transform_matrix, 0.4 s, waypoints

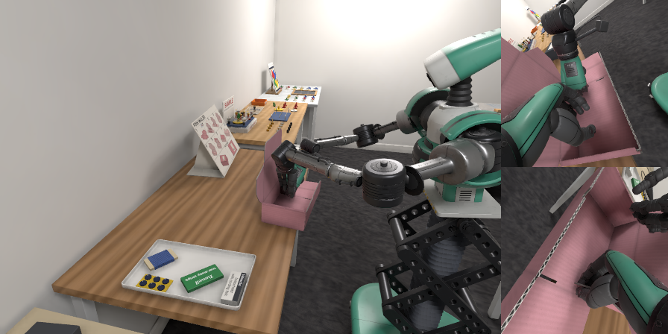R 549 -89 799, 20 -32 -92, 30 92 -26, 0, tips 15 35 124, 19 48 123, 4 47 123, -12 46 120, -27 48 109. L 535 68 896, -9 -1 -100, -6 100 -1, 29, tips 16 -25 124, 21 -69 125, 4 -69 125, -12 -70 122, -28 -85 109. Base. Camera 447 1092 1437, 21 -89 -40, -97 -24 1
right matrix: -0.931 0.304 0.203 0.549 0.229 0.918 -0.324 -0.089 -0.285 -0.255 -0.924 0.799; gripper: 0.000; thumb: 0.015 0.035 0.124; index: 0.019 0.048 0.123; middle: 0.004 0.047 0.123; ring: -0.012 0.046 0.120; little: -0.027 0.048 0.109
left matrix: -0.994 -0.061 -0.086 0.535 -0.060 0.998 -0.013 0.068 0.087 -0.008 -0.996 0.896; gripper: 0.029; thumb: 0.016 -0.025 0.124; index: 0.021 -0.069 0.125; middle: 0.004 -0.069 0.125; ring: -0.012 -0.070 0.122; little: -0.028 -0.085 0.109
base: 0.000 0.000 0.000

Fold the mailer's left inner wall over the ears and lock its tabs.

right matrix: -0.929 0.310 0.202 0.550 0.234 0.915 -0.328 -0.089 -0.286 -0.257 -0.923 0.797; thumb: 0.019 0.065 0.110; index: 0.019 0.037 0.117; middle: 0.005 0.035 0.115
left matrix: -0.995 -0.071 -0.076 0.537 -0.071 0.997 -0.003 0.062 0.076 0.003 -0.997 0.815; gripper: 0.039; thumb: 0.015 -0.019 0.124; index: 0.021 -0.074 0.125; middle: 0.004 -0.074 0.125; ring: -0.012 -0.075 0.121; little: -0.028 -0.086 0.109
